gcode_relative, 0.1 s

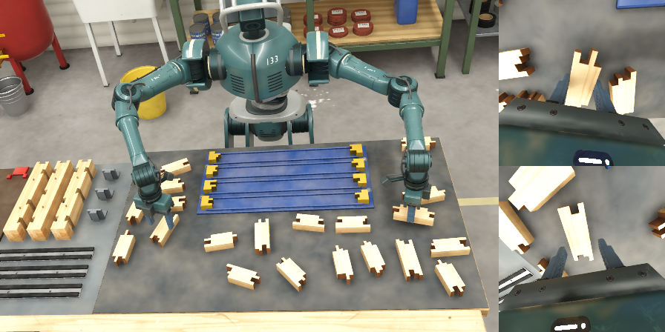R 582 -294 60, 1 0 -100, 28 96 1, 59. L 543 479 42, 0 0 -100, -97 26 0, 43. Base. Camera 1688 226 1332, -72 -14 -68, -8 99 -12

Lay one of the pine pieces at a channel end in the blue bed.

T2 G91 G1 X-4.2 Y-17.5 Z9.8 A0.0 B0.0 C0.5 S33.6
